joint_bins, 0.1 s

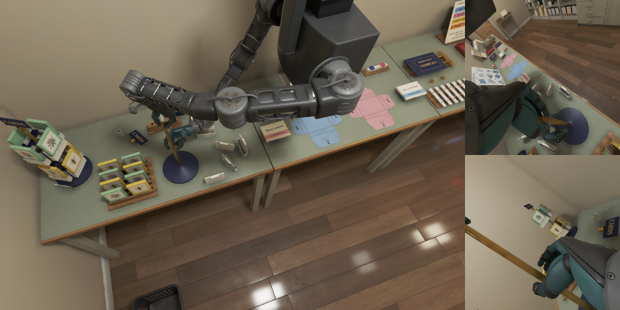R joints 14 13 -45 58 40 31 76, 582 -38 195, 50 87 3, 87 -50 0, 32, tips 15 23 124, 24 71 125, 6 70 125, -10 40 66. L joints 83 -9 -89 35 95 -104 -149, 585 -29 396, 27 -7 -96, 93 -24 28, 11, tips 14 -33 124, 24 -57 125, 6 -61 125, -10 -43 56. Torso joints 629. Base. Camera 511 664 1311, -14 -45 -88, -95 32 -1

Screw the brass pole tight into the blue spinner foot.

128 128 128 128 128 128 128 85 128 128 128 128 128 128 128 128 128 128 128 128 128 128 128 128 128 128 128 65 128 127 128 127 126 128 128 128 128 128 128 130 128 128 128 128
